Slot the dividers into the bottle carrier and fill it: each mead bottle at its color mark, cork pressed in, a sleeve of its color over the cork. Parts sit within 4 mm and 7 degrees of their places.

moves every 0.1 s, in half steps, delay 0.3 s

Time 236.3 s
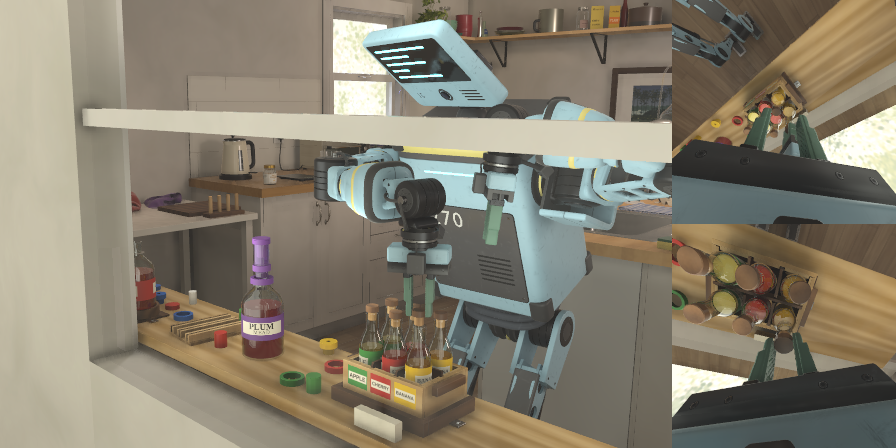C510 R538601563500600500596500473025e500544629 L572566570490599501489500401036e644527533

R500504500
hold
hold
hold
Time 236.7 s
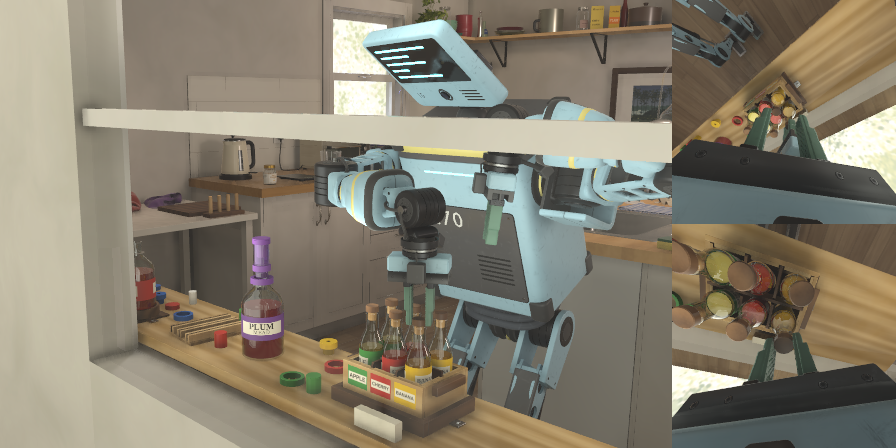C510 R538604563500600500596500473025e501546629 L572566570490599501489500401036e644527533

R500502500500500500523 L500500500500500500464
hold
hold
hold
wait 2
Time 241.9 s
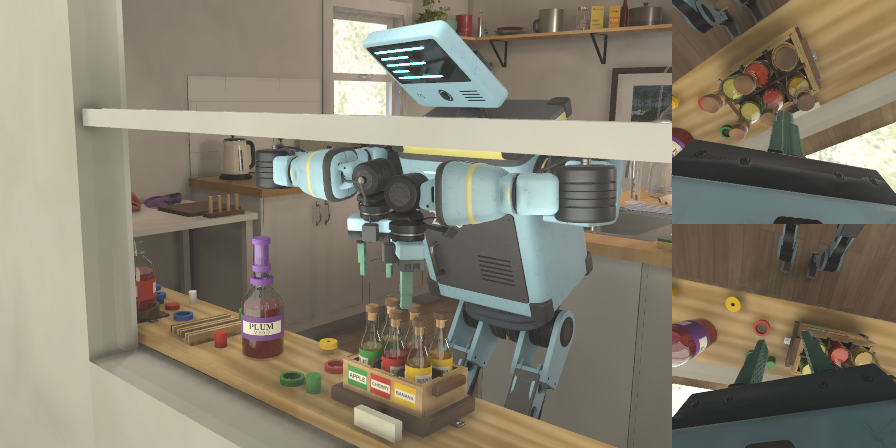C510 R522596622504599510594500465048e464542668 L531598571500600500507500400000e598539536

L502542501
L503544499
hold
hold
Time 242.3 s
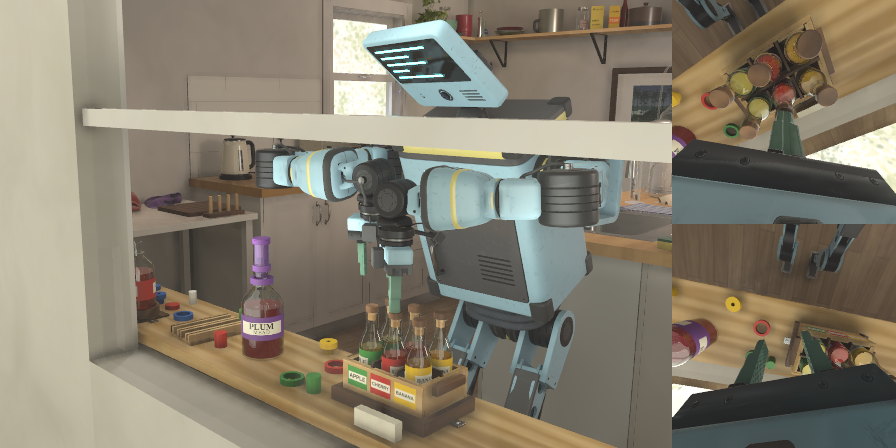C510 R522596622503599510594500465048e464542668 L529601574499600499507499400000e596541537

hold
hold
R474504518 L504516501
R450510540 L505486509
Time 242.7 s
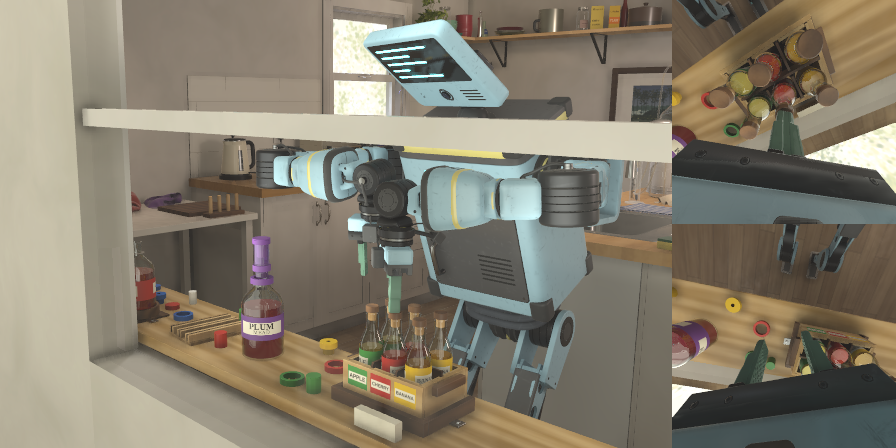C510 R523596622504599510594500465048e464542668 L529601574499600499507499400000e596541537

R434512560 L511454528502498501500e502468501
R427512570 L516430552500496504500
R425514576e479502619 L525448574499494504500
R423516577e489500622 L525476589499492504500
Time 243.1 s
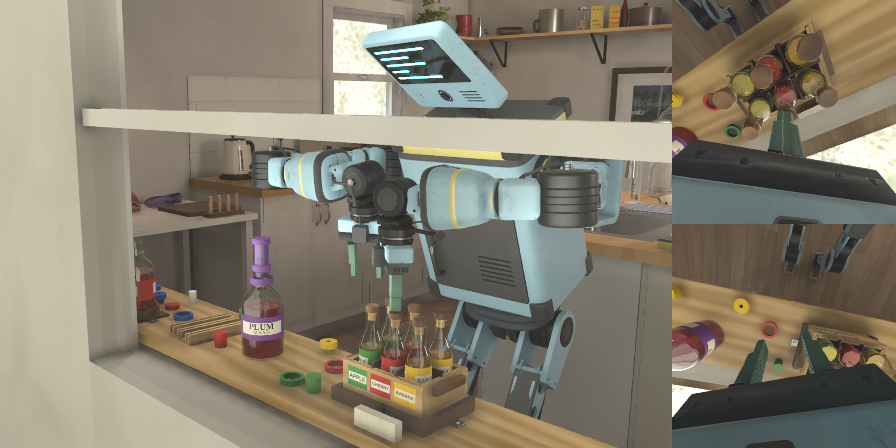C510 R514598629504599510594500465048e460544680 L530597576500600500508500400000e596538537

R423518575e497502621 L519502593500490504500
R423518575e506504621 L512522595502490505500
R423516575499500502500 L498542587500488506500
R426516574 L484560573500488506500
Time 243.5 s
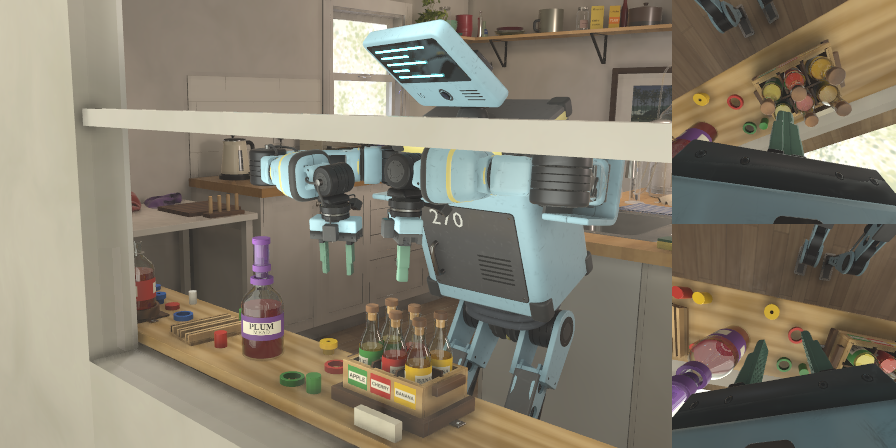C510 R498601646504599510594499465048e457544707 L535590594496600499514499401000e591533540

R426520574 L476570555500490506500
R422522573 L471568540500492504500
R427528572 L475556525500494504500
R429538571 L481542516
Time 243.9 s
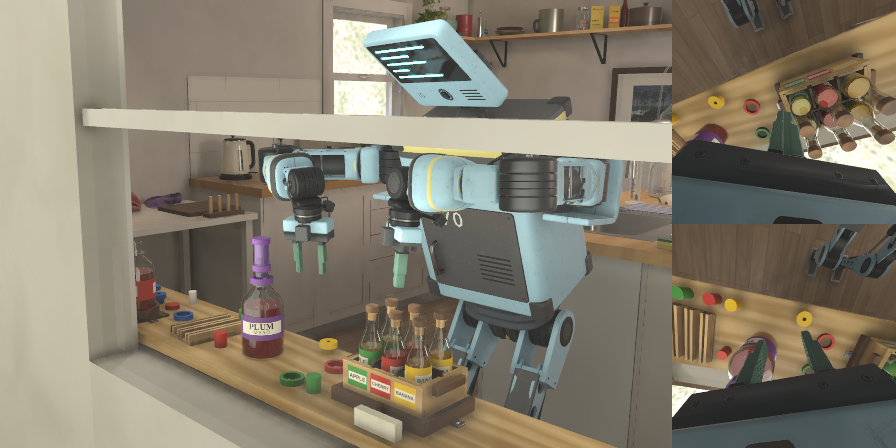C510 R484604660504599509594499465048e460545726 L533600609492600498521500402000e582536545

R437544563 L491522507499498502500
R444548555
R458542542501500503500
R471530530 L500500500
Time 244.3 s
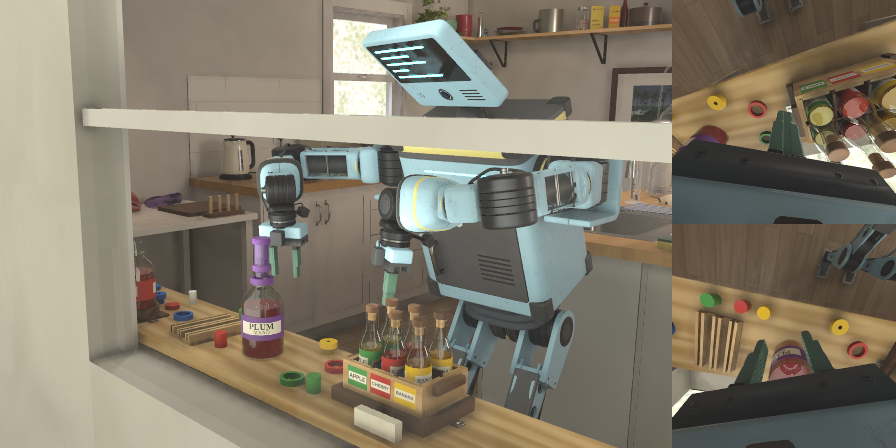C510 R467612677504599509594499465048e470546747 L528611614490599497525500403000e574544551

R483516515
hold
hold
hold
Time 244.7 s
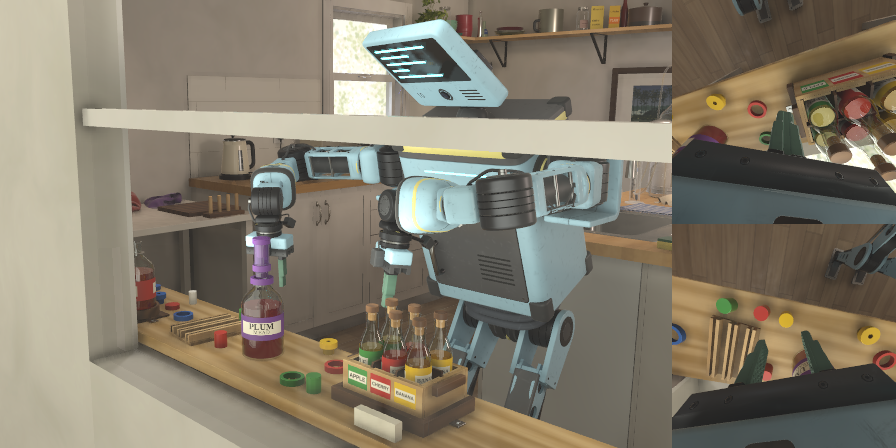C510 R461618683504599510594500465048e472546751 L528611614490599497525500403000e574544551

hold
hold
hold
R501500498
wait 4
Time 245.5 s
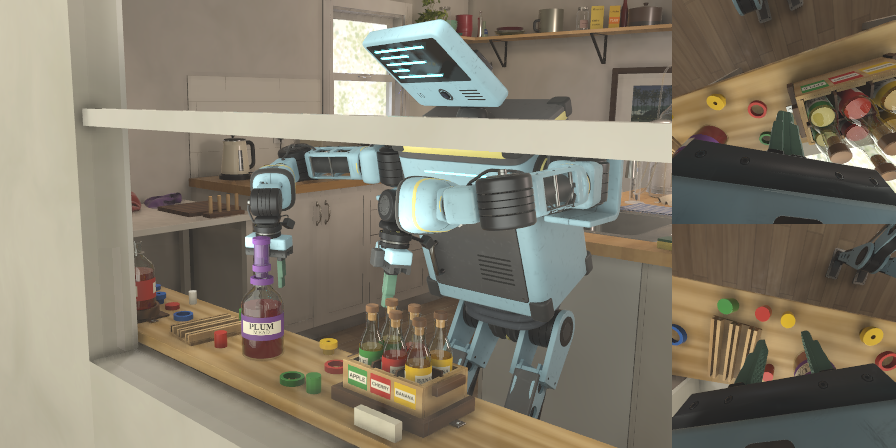C510 R460618683503599510594500465048e473546751 L528611614490599497525500403000e574544551

B500498500
B500495500
B500492500
B500489500
B500486500
B500484500
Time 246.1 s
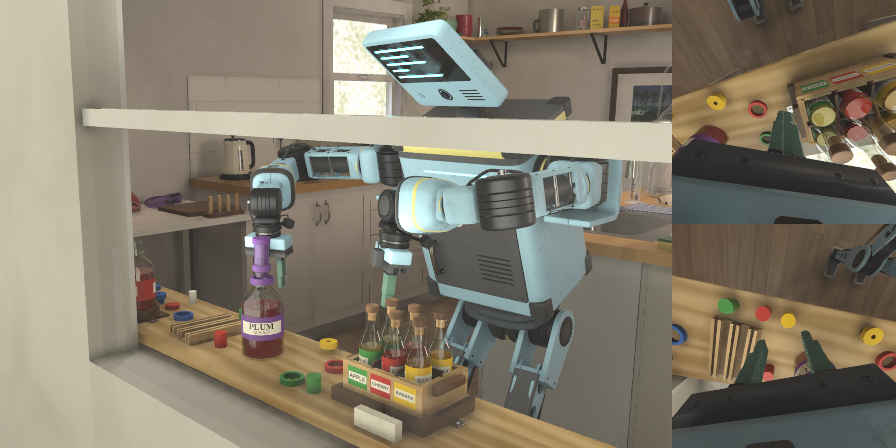C510 R460618684503599510594500465048e472546752 L528611614490599497525500403000e573544551

B500482500
B500480500
B500477500
B500475500
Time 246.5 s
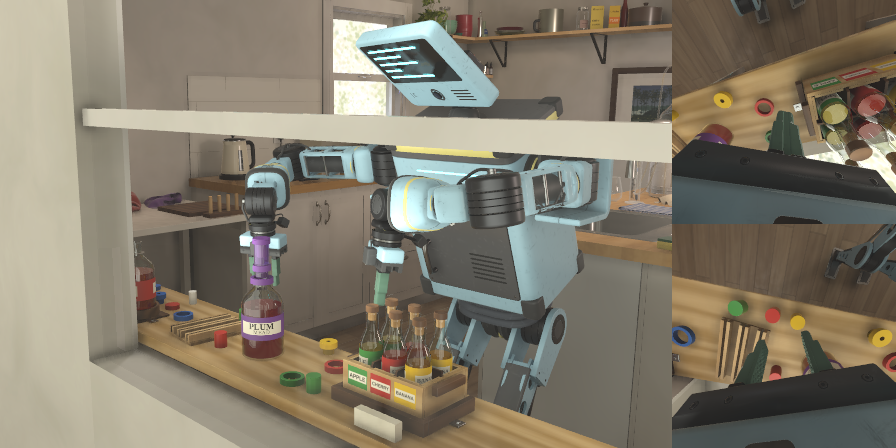C510 R456618688503599510594500465048e468546756 L524611618490599497525500403000e569544555

B500473500
B500471500
B500469500
B500467500
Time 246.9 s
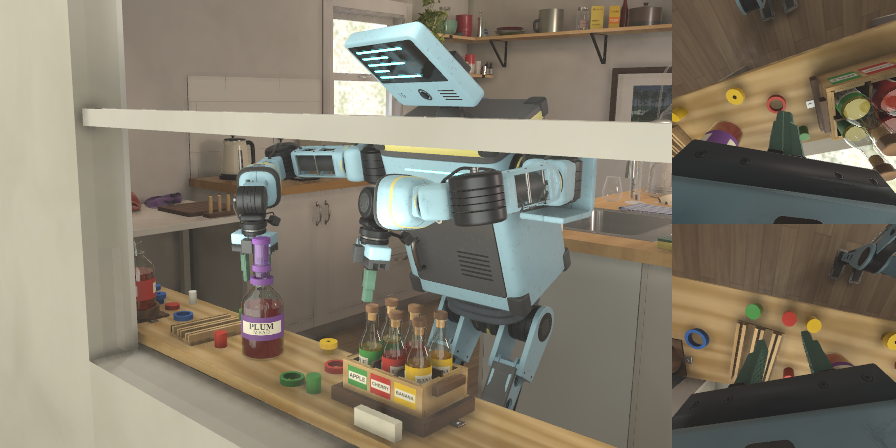C510 R448618696503599510594500465048e459546765 L516611626490599497525500403000e561544564

B500466500
B500464501
B499463501
B499462500
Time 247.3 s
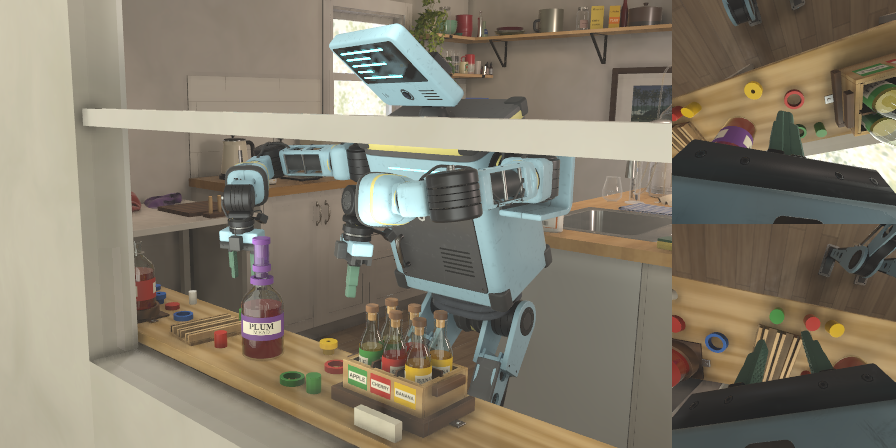C510 R438618705503599510594500465048e449546775 L506611636490599497525500403000e551544574

B500461500
B500460500
B500460500
B500460500
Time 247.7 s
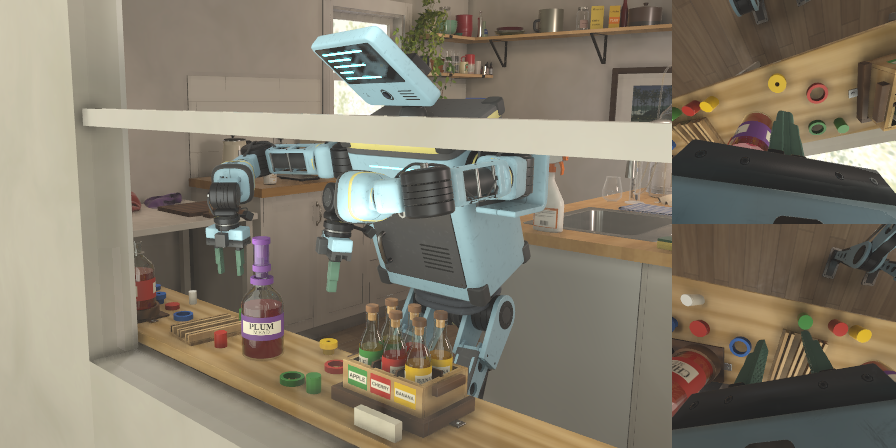C510 R429618715503599510594500465048e441546783 L497611646490599497525500403000e543544583

B500460500
B500460500
B500460500
B500459500
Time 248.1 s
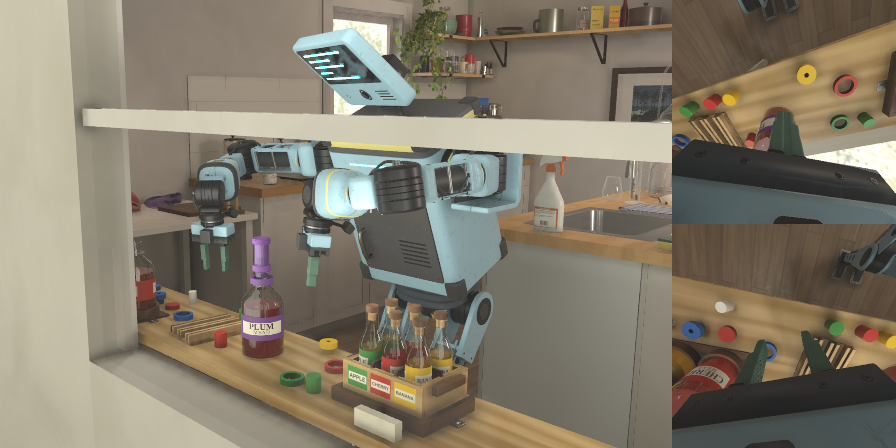C510 R415618729503599510594500465048e426546798 L483611659490599497525500403000e527544598

B500460500
B500461500
B500463500
B500464500
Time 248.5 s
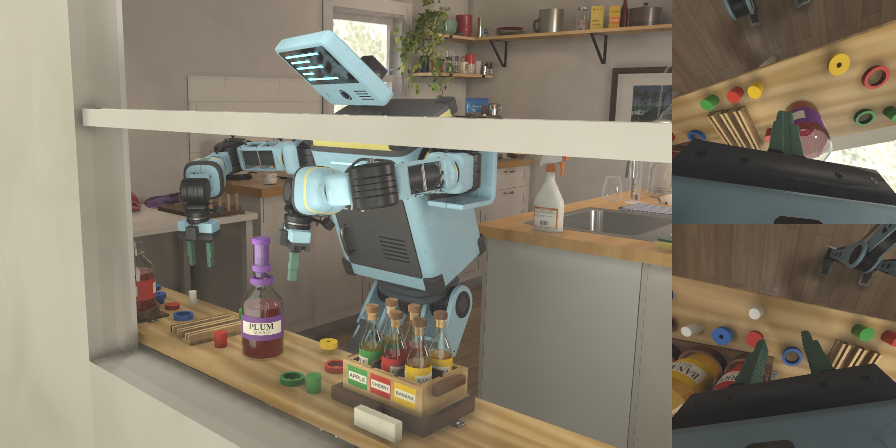C510 R404618740503599510594500465048e416546808 L472611670490599497525500403000e518544607

B500465501
B500466501
B499467500
B499469500
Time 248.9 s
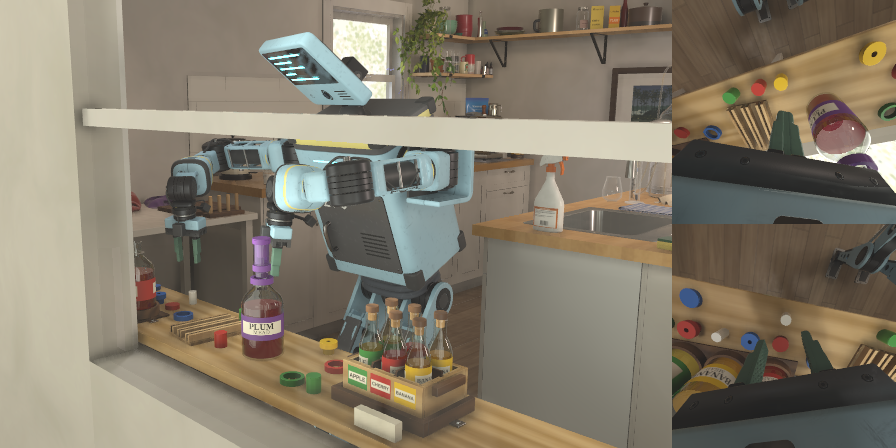C510 R393618751503599510594500465048e405546819 L461611682490599497525500403000e507544619

L500500500 B500472500
B500473500
B500475500
B500477500
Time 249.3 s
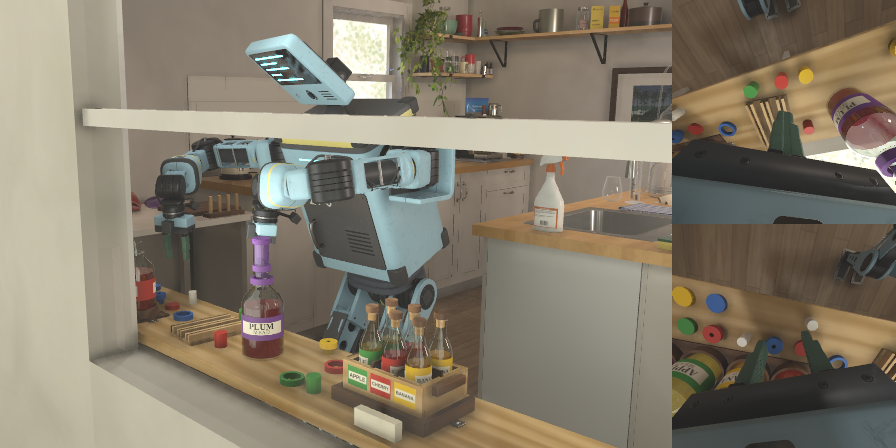C510 R382618762503599510594500465048e393546831 L450611693490599497525500403000e495544631

B500480500
B500483500
B500485500
B500487500
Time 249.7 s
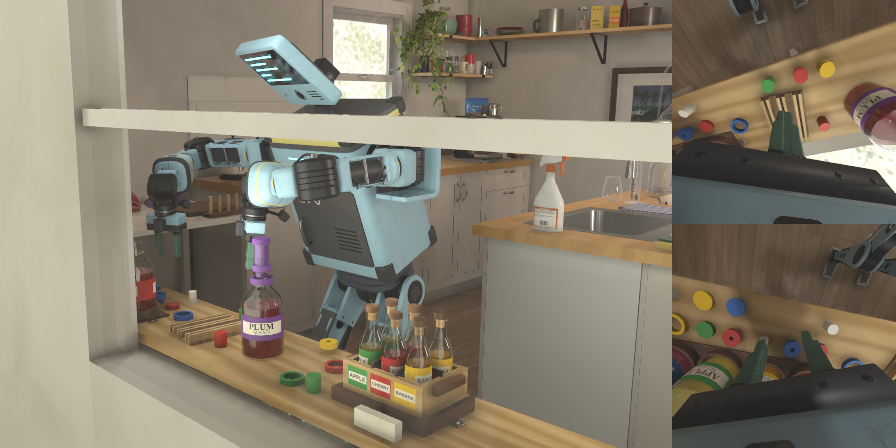C510 R375618769503599510594500465048e387546837 L443611699490599497525500403000e489544637

B500490500
B500493500
B500495500
hold
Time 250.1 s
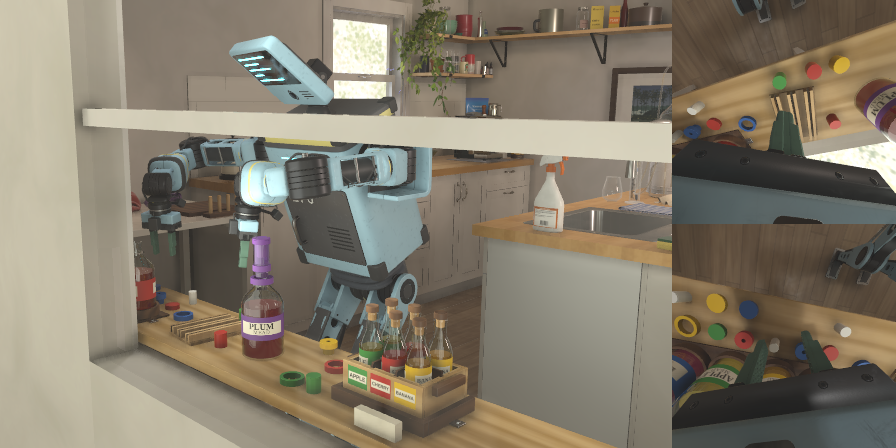C510 R370618774503599510594500465048e382546842 L438611705490599497525500403000e484544642

hold
hold
R475504520 L505532504498500506540
R447508542503502499500 L508566507498500510540
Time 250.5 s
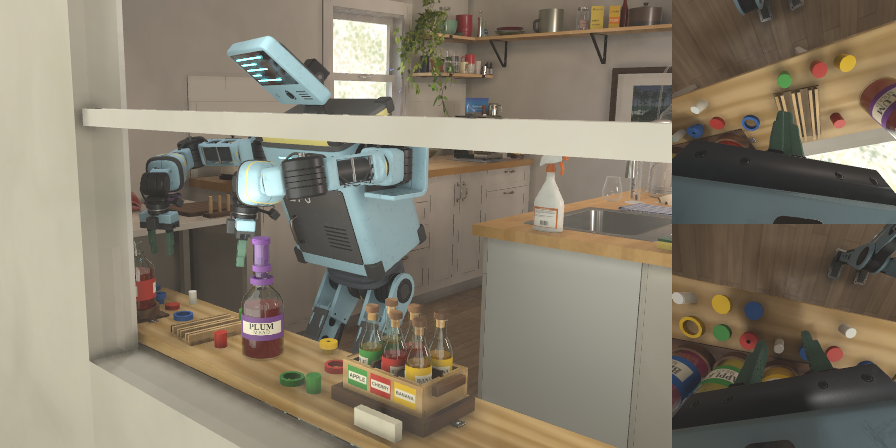C510 R369618775503599510594500465048e381546843 L437611706490599497525500403000e483544643

R428510558503504499500 L511586511497500512540
R418510562503504499500 L510588508497498512530
R414512567504504500500 L508576507499500508500
R414512565504502500500 L503554503499500504500
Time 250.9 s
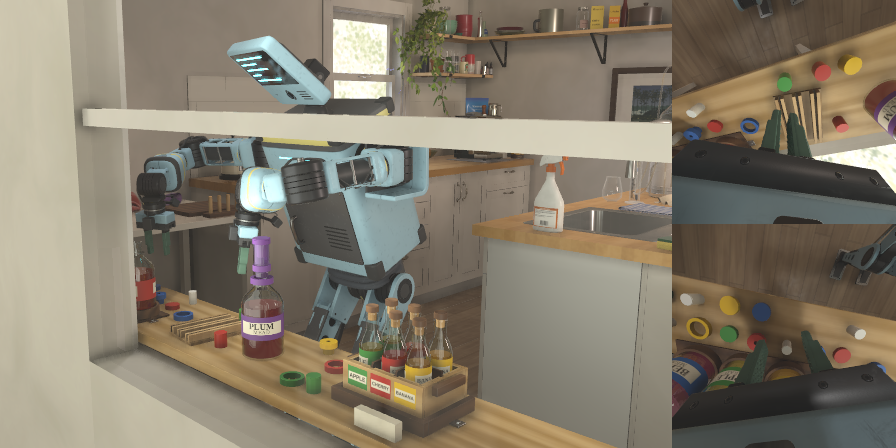C510 R363619780504599511594500465048e382546845 L438618706486599496525500403018e483549643

R414512565504502500500 L500528500499500502500
R414514567505504498500
R414512565 L500500500
R414512565504502500500
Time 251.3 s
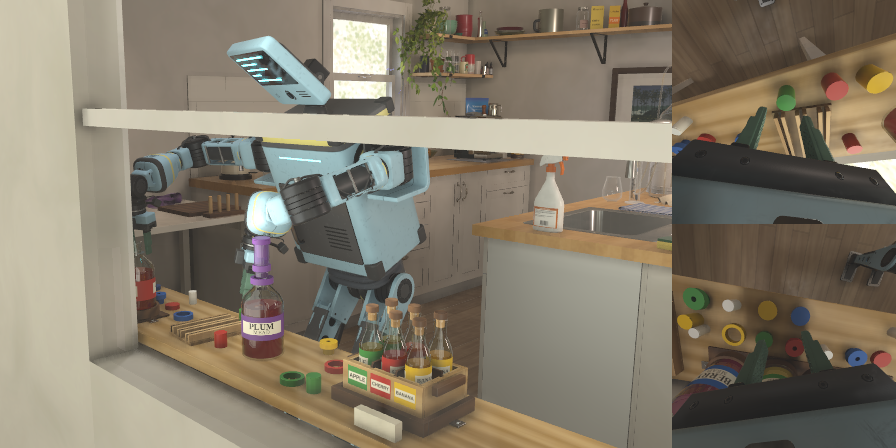C510 R345622793505599513593500463048e384545847 L439633708480598495526500403048e483558645

R416516566504504500500
R417520564504504500500
R424530558e468516449
R433538549504502501500
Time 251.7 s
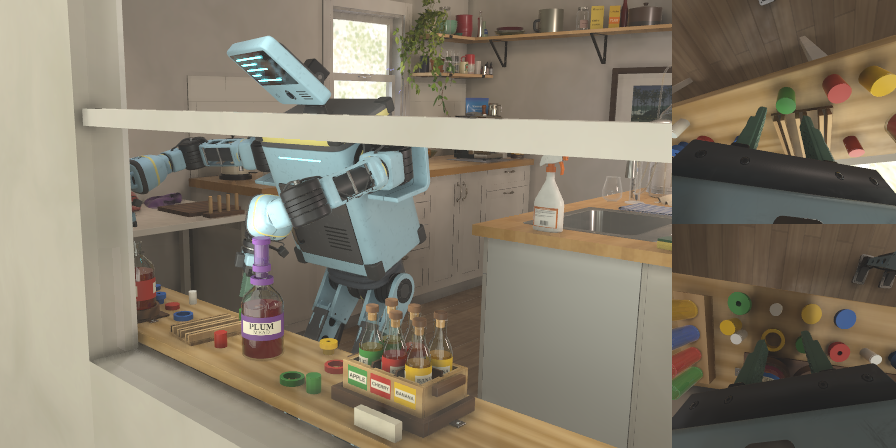C510 R325625809508598516592499460048e380548842 L439635708480598495526500403048e483559645

R451538537504502501500
R472538521
R486524509
hold
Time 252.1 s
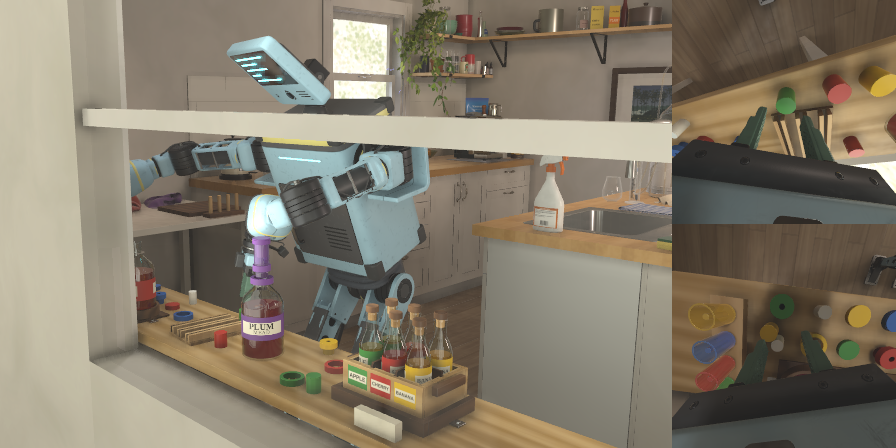C510 R310630821509598518591500458048e375551833 L439635708480598495526500403048e483559645

hold
hold
hold
R499520502 L498522499
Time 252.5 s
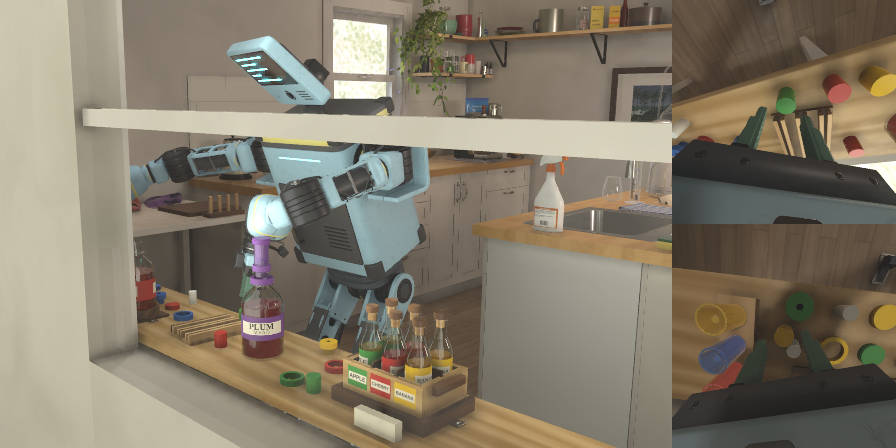C510 R307635824509598519591500458048e373554827 L439635708480598495526500403048e483559645

R499540504 L499544497
R499552502 L499554497
R500548500 L498548499
R500530500 L500530500
